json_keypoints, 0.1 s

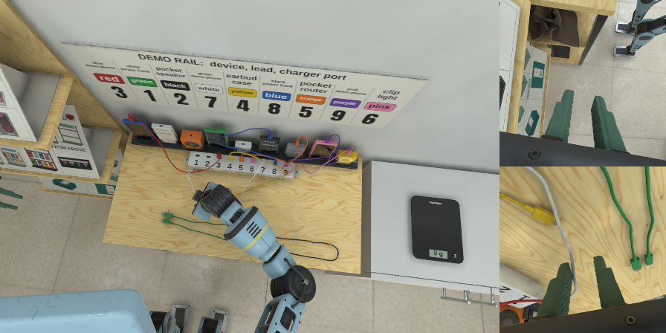R 532 -58 63, 13 40 -91, -95 31 0, 27. L 443 479 168, -6 -41 -91, -99 12 1, 22. Base. Camera 343 -249 1123, 30 4 -95, 12 -99 0
{"right": {"points": [516.4, -106.1, 171.4, 554.3, -65.1, 62.6, 509.8, -50.5, 62.7]}, "left": {"points": [450.6, 528.7, 277.5, 422.4, 481.8, 168.6, 464.5, 476.9, 168.1]}, "base": [0.0, 0.0, 0.000]}

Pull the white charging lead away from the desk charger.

{"right": {"points": [517.1, -85.7, 191.4, 554.8, -44.9, 82.6, 510.3, -30.3, 82.7]}, "left": {"points": [450.6, 529.0, 277.2, 422.4, 482.0, 168.4, 464.6, 477.1, 167.8]}}
